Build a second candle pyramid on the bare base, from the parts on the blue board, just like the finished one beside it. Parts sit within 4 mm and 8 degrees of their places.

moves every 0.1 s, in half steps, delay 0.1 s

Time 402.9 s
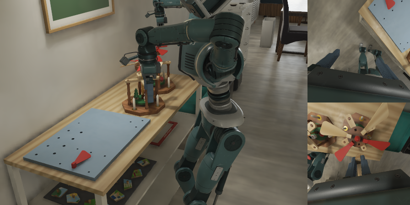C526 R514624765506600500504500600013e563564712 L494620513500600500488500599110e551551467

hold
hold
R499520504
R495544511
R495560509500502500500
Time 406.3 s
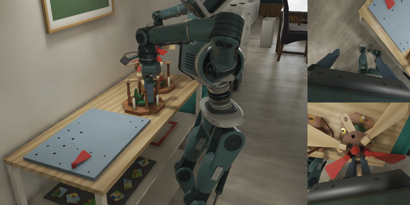C526 R511645766505600499505501600013e560572716 L494620513500600500488500599110e551551467

R509500491
R507500493
hold
R500500500
R497500504
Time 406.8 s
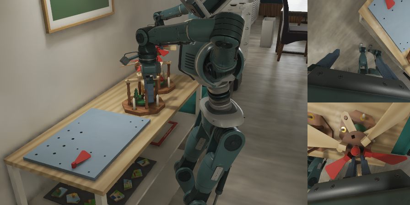C526 R513646765505600499505501600013e561570715 L494620513500600500488500599110e551551467

R493500507
R493502507
R496506502
hold
R500506500
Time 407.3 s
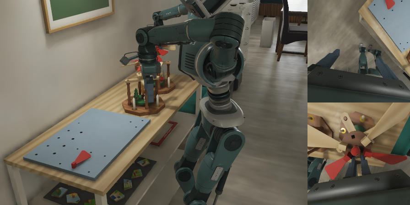C526 R512646766505600499505501600013e560571715 L494620513500600500488500599110e551551467

hold
R500506500
R500500500500500500500
hold
hold
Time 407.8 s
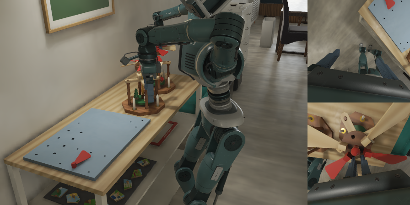C526 R512646766505600499505501600013e560571715 L494620513500600500488500599110e551551467

hold
hold
R500504500500500500510
R500502500500500500506
R500480500
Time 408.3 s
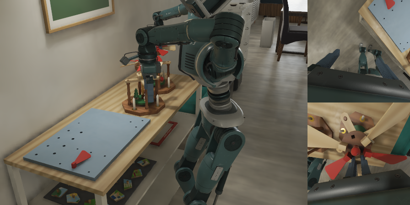C526 R512646766505600499505501600017e560571715 L494620513500600500488500599110e551551467

R502450498500500500511
R511428495
R525420489
R548426478
R564440468
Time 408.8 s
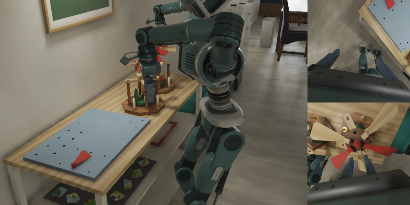C526 R514633765505600499505501600030e564566713 L494620513500600500488500599110e551551467

R564456468
R549470474
R527486487
hold
hold
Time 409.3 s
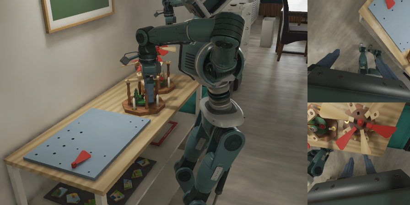C526 R528623758505600499505501600030e576558705 L495620513500600500488500599110e551551467

hold
hold
B503504502
B507510505
B512518509
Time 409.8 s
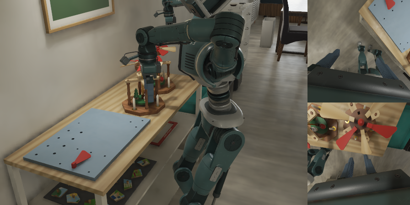C526 R527623757505600498504501600030e575558704 L494620512500600499487501599110e551551466

B516524513
B520529515
B522532517
B523535518
B523535518
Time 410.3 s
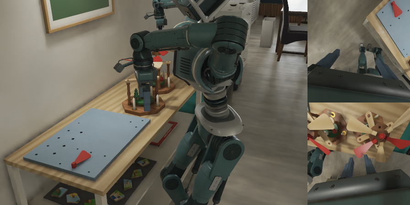C526 R510623740505600499499501600030e563558691 L490620493500600499482500598110e550551452

B523533517
B520529515
B517524513
B512518510
R502500502 B508511506
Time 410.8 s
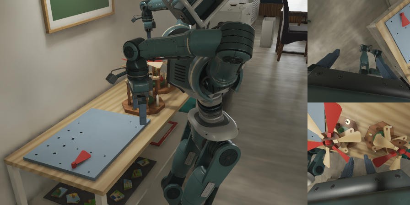C526 R493623719505600499494501600030e548558672 L487620472500600500477500597110e549551433

B504505502
B505505503
B510511507
B518519511
B525526515
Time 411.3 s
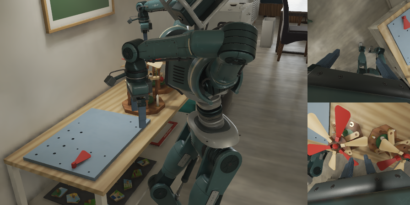C526 R487623713505600499492501600030e543558667 L486620466500600499475501597110e549551428

B530531518
B533534520
B533534520
B531532519
B527528516
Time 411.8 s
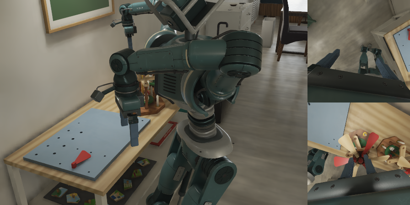C526 R465623687505600500485501599030e524558647 L480620440500600500468500595110e546551408

B522523513
B515516509
B508508505
hold
hold
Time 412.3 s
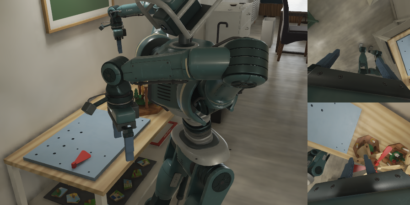C526 R453622672505600500481501598030e513558632 L478620426500600500465500594110e545551395

hold
hold
hold
hold
hold
R491512475500496500500
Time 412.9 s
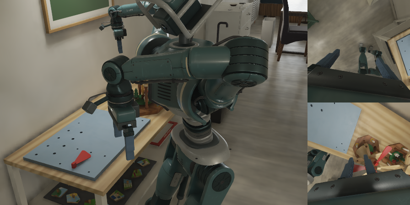C526 R454623673505600500481501598030e513558633 L478620427500600500465500594110e545551396

R481524446500490500500
R474536421500484500500
R468544405498482500500
R464548396498480502500
R462548394498480502500
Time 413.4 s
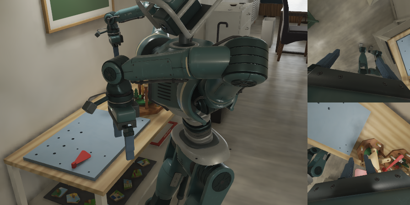C526 R449630658505600500472501596030e514557632 L478620427500600500465500594110e545551396

R464548394498480500500
R464548394498480500500
R464548394498480502500
R464548394498480502500
R464550396498478500500e440534520
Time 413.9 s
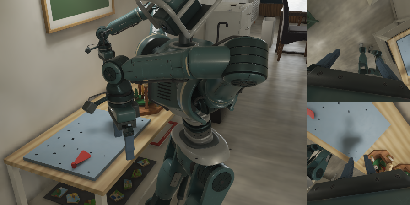C526 R439642630504600500454501589030e506558633 L478620427500600499465500594110e545551396

R462550396498478500500
R462548394498480500500
R464548394498480500500
R464548394498480502500
R464548396498480502500
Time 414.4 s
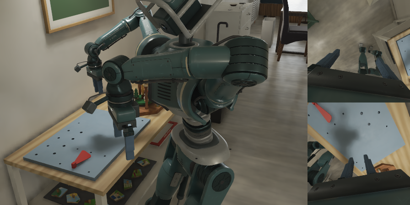C526 R430655602504600500438502578030e487571638 L478620427500600499465500594110e545551396

R464548396498480500500
R462550396498480500500
R462550394498480502500
R464548392498480502500e429646433
R464548390498480500500e431616418
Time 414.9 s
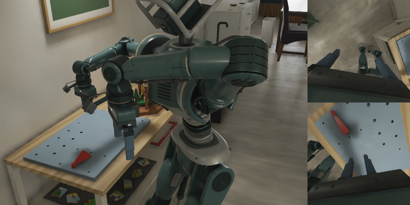C526 R421668574503600500425503566030e466610633 L478620427500600499465500594110e545551395

R464548392498478500500
R464550392498478500500
R466550393498478502500
R466552395498480502500
R470558405498480500500
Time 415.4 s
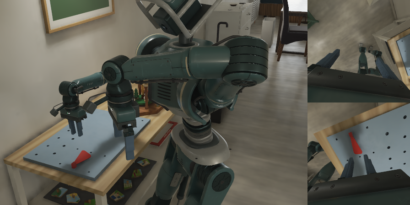C526 R411681546503600499413503550030e450634609 L478620427500600499465500594110e545551395

R480564436
R490562471
R497542494
R500516500498500502500
hold
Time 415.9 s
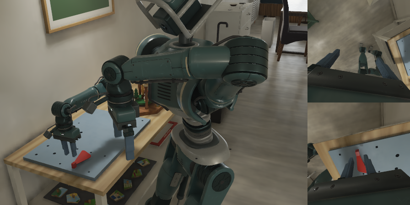C526 R407695531503600499409504542030e446641595 L478620427500600499465500594110e545551395

hold
hold
R504516499
R508536499
R510550499
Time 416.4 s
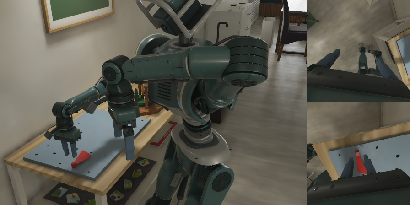C526 R407697531502600499409503542030e446642595 L478620427500600500465500594110e545551395

R506554499
R504546499
R502536502
R500518500
R500506500500500500469
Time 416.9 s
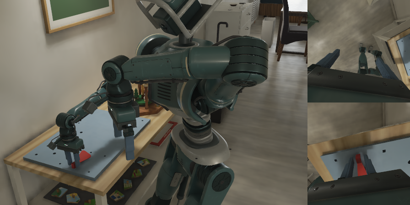C526 R409709531503600499409503542030e449645594 L478620427500600500465500594110e545551395

hold
hold
hold
hold
hold
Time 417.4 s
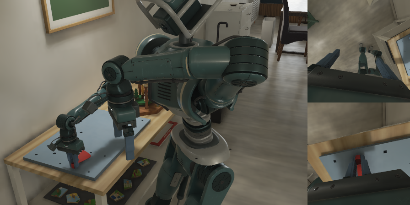C526 R409710531503600499409503542014e449646594 L478620427500600500465500594110e545551395

R498496500
R498476502
R499452506500504500500
R501432526502522500500
R504424548502542500500
R507430568502556498500
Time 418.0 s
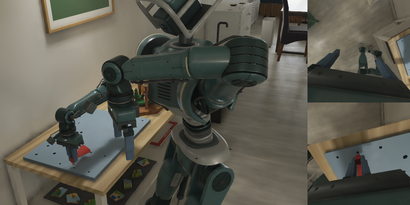C526 R409701533503600499412503548013e448643597 L478620427500600500465500594110e545551395

R508440578502564498500
R508446580502568498500e530474563
R508446580502568498500
R508446580502566498500
R506444582502568498500
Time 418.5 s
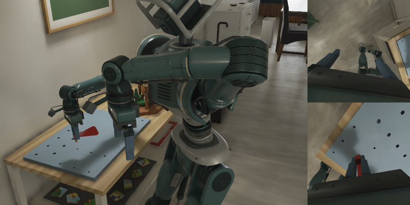C526 R410684553502600498452503588013e454635614 L478620427500600500465500594110e545551395

R506446580502568498500
R506446580500568498500
R508446580500568498500
R508446582500568498500
R506446582502566498500
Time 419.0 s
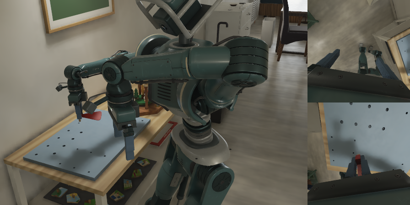C526 R412670574502600496512503599013e464619630 L478620427500600500465500594110e545551395

R506444580502566498500
R506444578500568498500
R506442580500568498500
R506442582500568498500
R506444582500568498500
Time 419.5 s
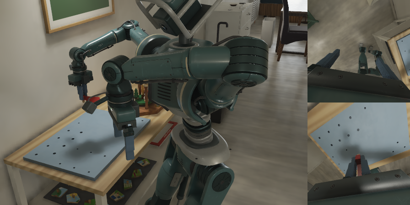C526 R414655595501600496568502574013e474581637 L478620427500600500465500594110e545551396

R506446582500566498500
R506444580500566500500
R506444580500566500500
R506444580500568498500
R506446582500568498500
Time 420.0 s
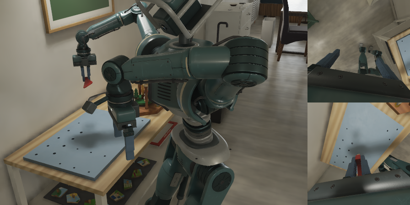C526 R415640617498600494598503520013e486563634 L478620427500600500465500594110e545551395

R506448580500564500500
R506454566500554500500e520484495
R504464550500542500500e512490496
R502482528500524500500
hold
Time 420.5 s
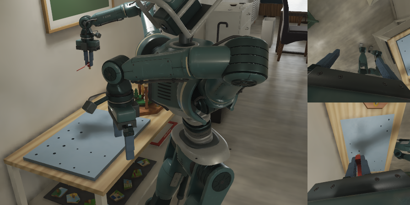C526 R416627635495600495595503468013e492557632 L478620427500600500465500594110e545551395

R500500502
R500500500500500500500
B499499500
B496496498
B490490494
B482482489
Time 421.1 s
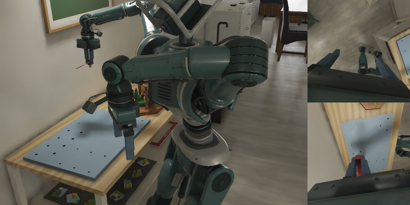C526 R417627637496600495593502464013e492557633 L478620428500600500465500594110e545551396

B475475485
B470470482
B467468481
B466467480
B468468481
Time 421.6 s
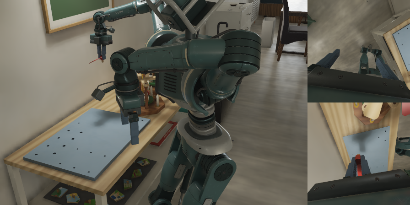C526 R432627660495600495591502459013e507557651 L482620448500600500470500595110e546551412

B471471483
B476476486
B482482489
B490490493
B496496497
